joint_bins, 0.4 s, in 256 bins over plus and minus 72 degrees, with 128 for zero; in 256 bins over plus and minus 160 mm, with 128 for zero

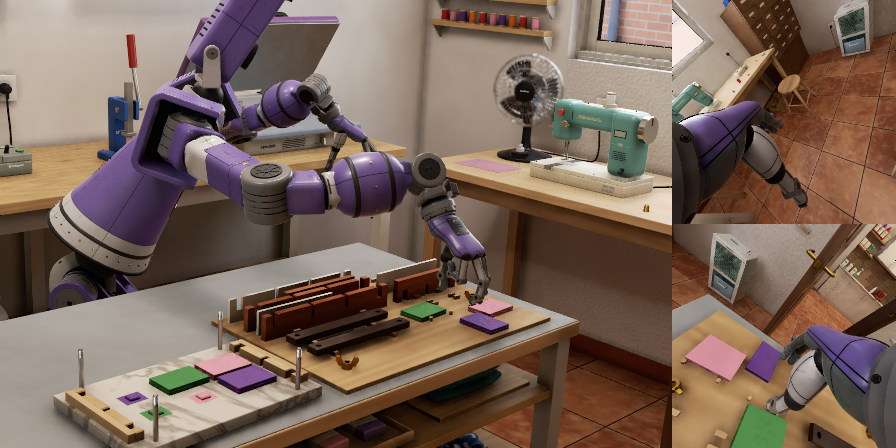R joints 103 60 -63 75 47 -83 62, 605 -491 71, -4 1 -100, 63 -78 -3, 64, tips 15 7 125, 23 87 126, 6 86 125, -10 40 66. L joints 58 70 -8 131 63 -89 41, 455 302 121, 0 0 -100, -100 0 0, 96, tips 15 12 123, 21 -106 124, 4 -106 125, -13 -107 122. Torso joints 362. Base. Camera 267 -2145 654, 6 96 -27, 100 -5 4

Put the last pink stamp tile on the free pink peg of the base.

131 105 127 106 119 134 127 170 128 128 128 128 128 128 128 128 128 128 128 128 128 128 128 128 128 128 128 255 128 128 128 128 128 128 128 128 128 128 128 128 128 128 128 128
